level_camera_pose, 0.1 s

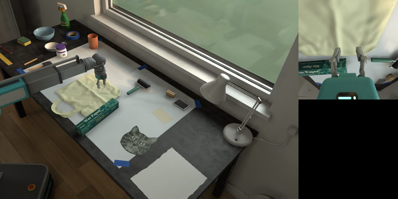R -261 1114 1359, 1 100 1, 64 -1 77, 39. Camera 1196, 3 67 74, 100 -4 0
R435778590501600501564499577039

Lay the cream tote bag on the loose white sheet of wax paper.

R434779602502600502565497576039
